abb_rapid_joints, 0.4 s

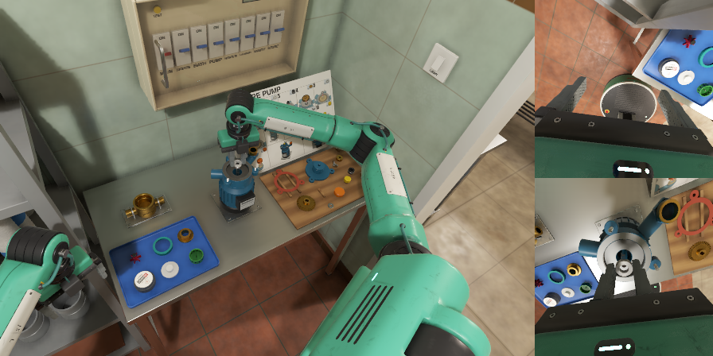R joints 80 57 -72 95 -95 100 -114, 610 -379 214, 0 0 -100, -50 -87 0, 26. L joints 86 36 -82 97 -93 96 -119, 608 155 205, 0 0 -100, 0 -100 0, 110. Torso joints 635. Base. Camera 155 158 996, 34 -54 -77, -78 -62 9
T_ROB_R: MoveAbsJ [79.9,57.4,-71.5,95.1,-95.0,100.0,-113.7], vmax, fine, tool0;
T_ROB_R: g_MoveTo 25.7;
T_ROB_L: MoveAbsJ [86.1,35.7,-81.6,96.7,-92.6,96.4,-119.3], vmax, fine, tool0;
T_ROB_L: g_MoveTo 110.0;
Set_torso [635.0];
Set_base [0.0,0.0,0.0];

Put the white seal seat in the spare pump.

T_ROB_R: MoveAbsJ [78.0,57.6,-72.1,95.3,-96.1,97.9,-113.7], vmax, fine, tool0;
T_ROB_R: g_MoveTo 23.8;
